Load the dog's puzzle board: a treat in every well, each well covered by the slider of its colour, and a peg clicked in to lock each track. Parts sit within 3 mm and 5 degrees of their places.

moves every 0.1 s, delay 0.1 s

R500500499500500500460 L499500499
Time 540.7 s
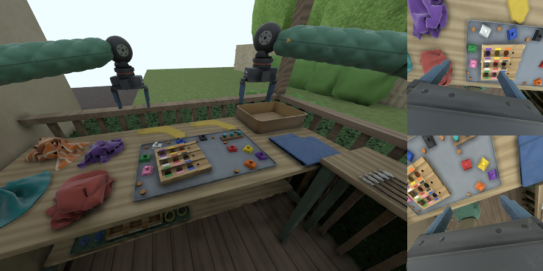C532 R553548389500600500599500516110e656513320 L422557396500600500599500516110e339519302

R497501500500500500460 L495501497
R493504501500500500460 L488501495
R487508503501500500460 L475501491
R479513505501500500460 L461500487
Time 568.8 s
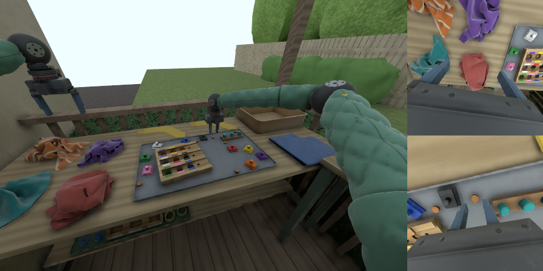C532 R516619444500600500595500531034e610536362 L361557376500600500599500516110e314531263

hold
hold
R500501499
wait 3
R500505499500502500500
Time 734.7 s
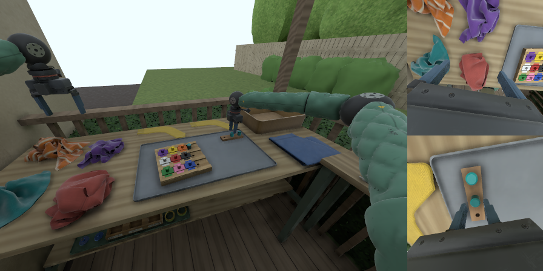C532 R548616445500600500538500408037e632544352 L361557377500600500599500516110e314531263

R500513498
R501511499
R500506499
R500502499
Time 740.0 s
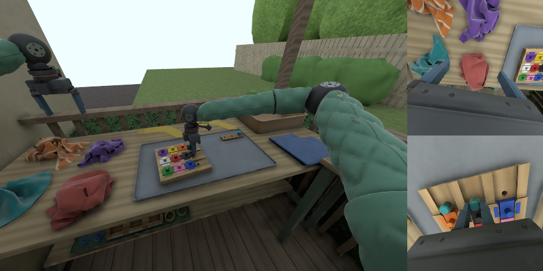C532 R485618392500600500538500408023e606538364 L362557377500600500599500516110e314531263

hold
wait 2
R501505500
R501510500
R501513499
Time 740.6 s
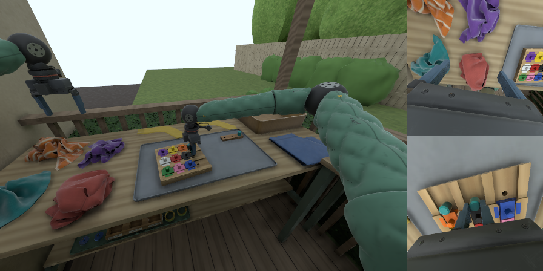C532 R485618392500600500538500408023e606538364 L362557377500600500599500516110e314531264

R501513499
R501511499
hold
hold
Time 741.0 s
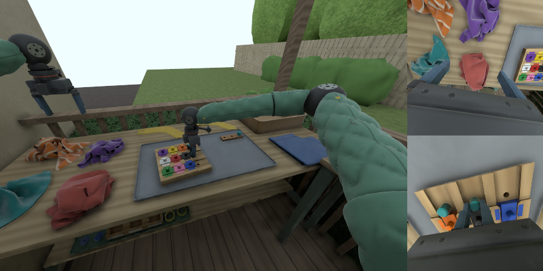C532 R485620392500600500538500408023e605540365 L361557377500600500599500516110e314531264

R501507499
R501504499
R501501499
R501499499
hold
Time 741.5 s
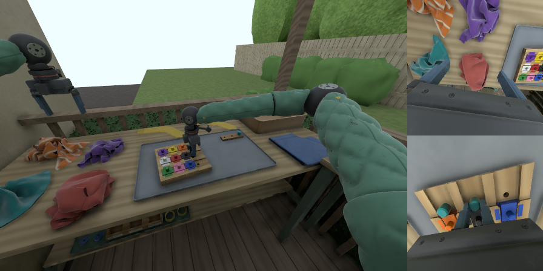C532 R485620392500600500538500408023e605539364 L362557377500600500599500516110e314531264

hold
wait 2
R501499499500500500510
R501499499500500500507
hold
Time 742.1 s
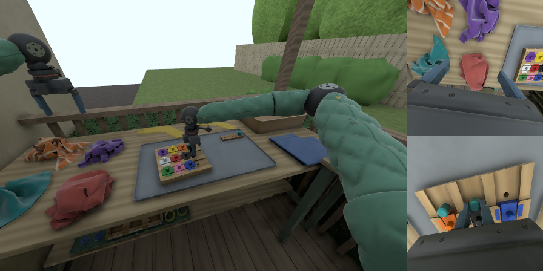C532 R485620391500600500538500408031e606540364 L362557377500600500599500516110e314531263

hold
hold
hold
R501492500
R501485500500500501507e498491499
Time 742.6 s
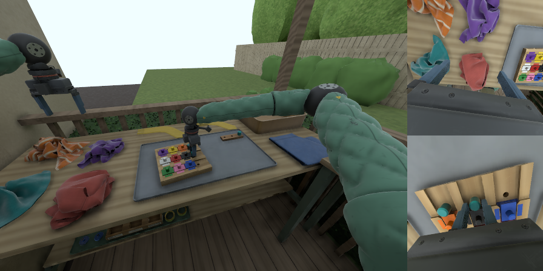C532 R485619391500600500538500408030e606539364 L362557377500600500599500516110e314531263

R504485501e501491498
R508490504e504497498
R515496510
R522500515
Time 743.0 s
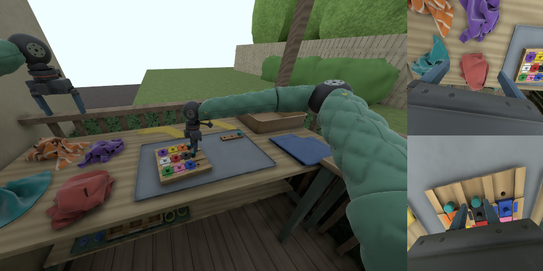C532 R487614393499600500538500408037e607536363 L362557377500600500599500516110e314531263

R530501521
R536500525
R540500528e520503491
R542501530
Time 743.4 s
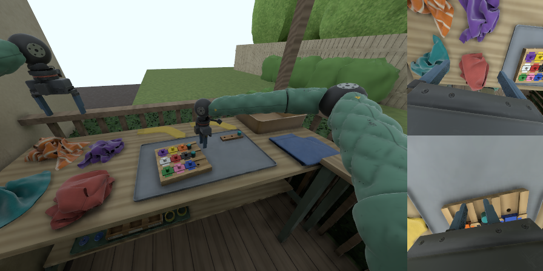C532 R501614403499600500538500408037e616538360 L362557377500600500599500516110e314531263

R541500530
R543501531
R543501531
R542501530e514503492
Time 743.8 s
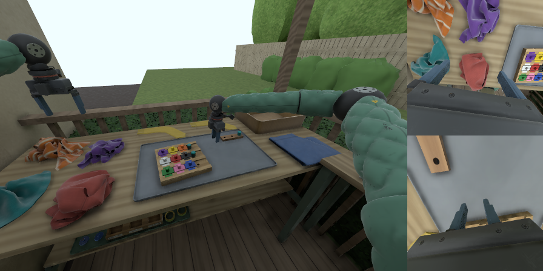C532 R519614417499600500538500408037e626540355 L361557377500600500599500516110e314531263

R543500531e510501494
R542500530
R542500530
R542500531
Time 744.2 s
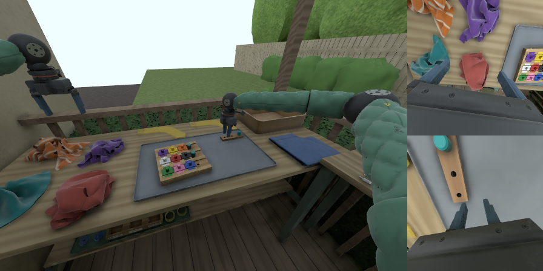C532 R537614431499600499538500408037e633541351 L361557377500600500599500516110e314531263

R542500531
R539501528e502503499
R533503523
R525505517
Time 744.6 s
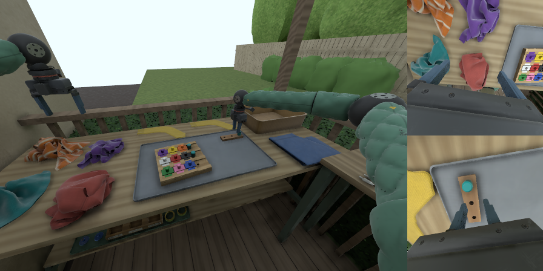C532 R554614444499600499538500408037e636543349 L361557377500600500599500516110e314531263

R517507511
R510507507
R505505503
hold
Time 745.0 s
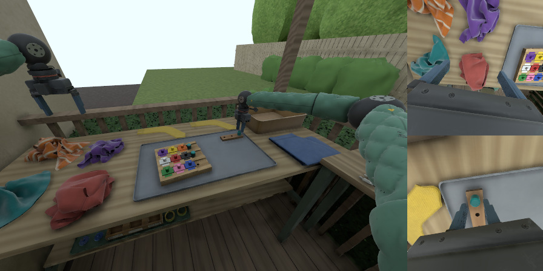C532 R561617449499600500538500408037e637545349 L361557377500600500599500516110e314531263

hold
hold
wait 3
R499500499
hold
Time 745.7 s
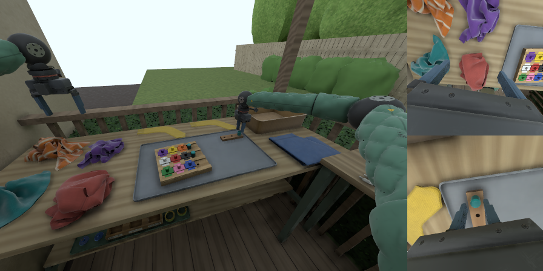C532 R561617449499600500538500408037e637545349 L361557377500600500599500516110e314531263

hold
hold
R500506498
R499511498
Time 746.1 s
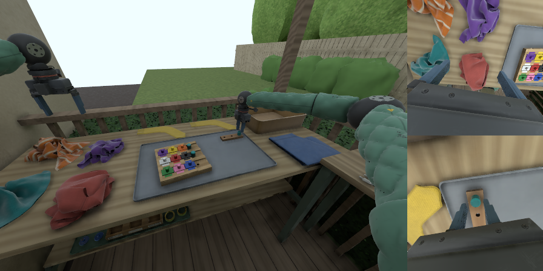C532 R561617449499600500538500408037e636545349 L361557377500600500599500516110e314531263

R500512499
R500510499
R500506498
hold
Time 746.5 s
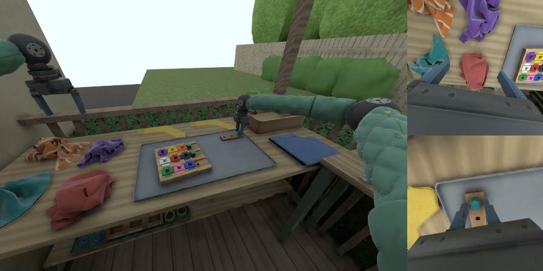C532 R560622449499600500538500408037e636547349 L361557377500600500599500516110e314531263

hold
R500501499500500499463
hold
hold
hold
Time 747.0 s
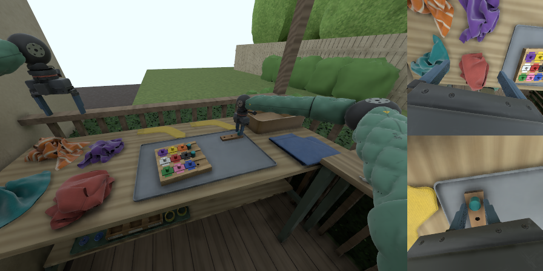C532 R560622448500600500538500408034e636547349 L361557377500600500599500516110e314531263

R501500499
hold
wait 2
R501491500
R501483499
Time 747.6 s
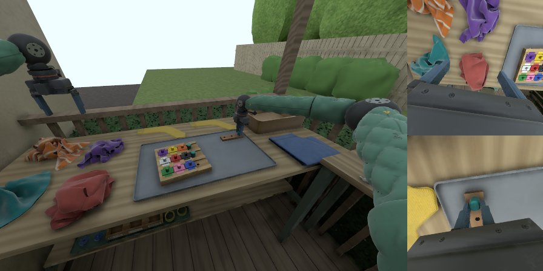C532 R560622448500600500538500408023e636547349 L361557377500600500599500516110e314531263

R500478498e498491500
R498480497e497489500
R494488493
R490497488
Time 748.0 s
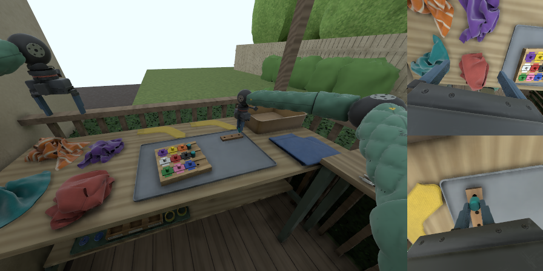C532 R560615448500600500538500408023e636543348 L361557377500600500599500516110e314531263

R483499481
R477500474
R472500467
R468501463
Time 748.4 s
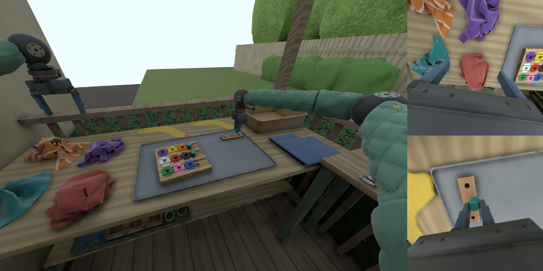C532 R554612442501600500538500408023e637542348 L361557377500600500599500516110e314531263

R466501461e496495502
R465501461
R465500461
R465500460
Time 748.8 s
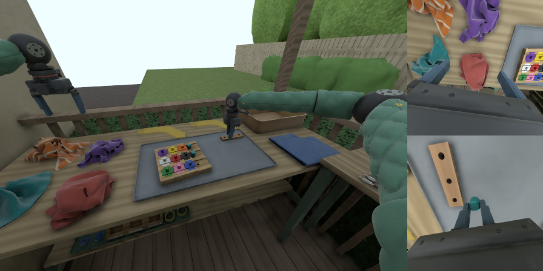C532 R538613424501600500538500408023e637540348 L361557377500600500599500516110e314531263

R465500460500500501500
R465500461e487496508
R465501460e483495510
R466501461e481495511
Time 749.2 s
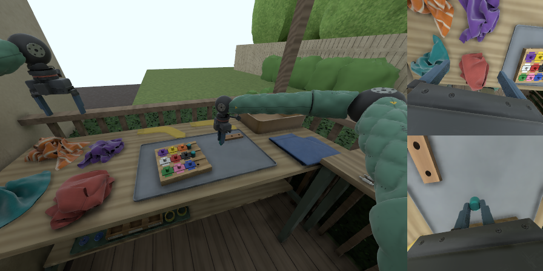C532 R522613407500600500538500408023e633539350 L361557377500600500599500516110e314531263

R466501461e481496511
R466500461e478497512
R467501462e478497512
R469501465
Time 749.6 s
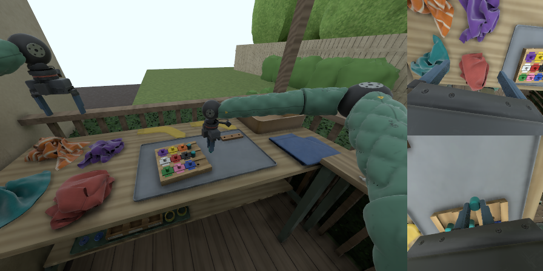C532 R506612390500600500538500408023e625536354 L361557377500600500599500516110e314531263

R473503469
R480505476
R488507484
R493507490
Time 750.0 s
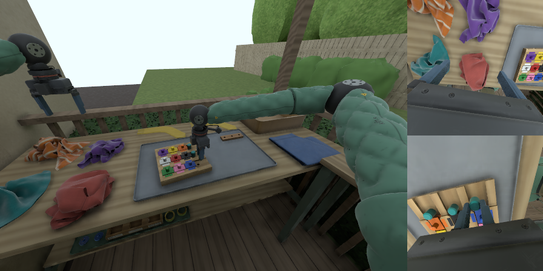C532 R495614377500600500538500408023e617535359 L361557377500600500599500516110e314531264

R497505495
hold
hold
hold
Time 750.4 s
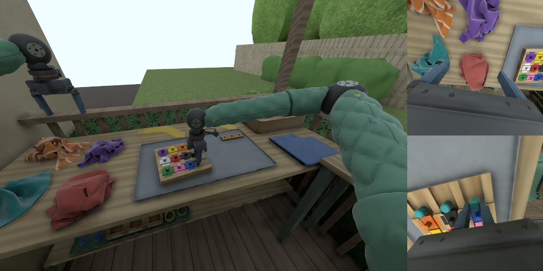C532 R492616374500600500538500408023e615536360 L361557377500600500599500516110e314531264

hold
hold
hold
hold
R502500500
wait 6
R499502499
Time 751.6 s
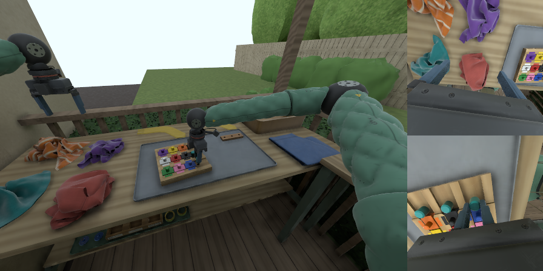C532 R493616375500600500538500408023e615536360 L361557377500600500599500516110e314531264

R498504499
R499505499
R501505499
R501505499
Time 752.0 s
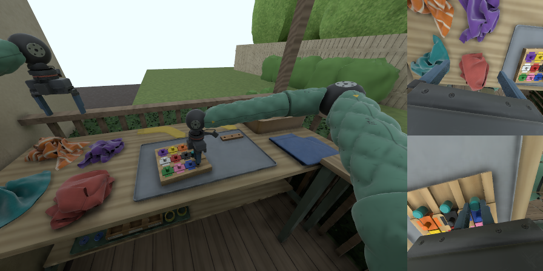C532 R492617375500600500538500408023e615537360 L361557377500600500599500516110e314531263

R501505499
hold
hold
R501502499
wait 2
R501507499
